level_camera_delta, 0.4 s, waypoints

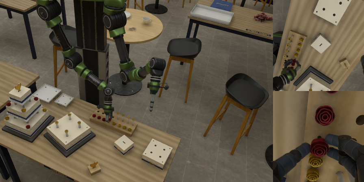R -99 1500 1360, 7 100 -1, 16 0 99, 22, tips 0 -20 145, 12 18 146, -12 19 146. L 179 1099 1170, 0 100 0, -13 0 -99, 126, tips 0 75 145, 12 -74 147, -12 -74 147. Base. Camera 2293, 5 66 75, 100 -7 0

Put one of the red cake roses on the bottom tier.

R438448482500503501485t500507498i500495499m500493498 L500500500500500500500 B500500500
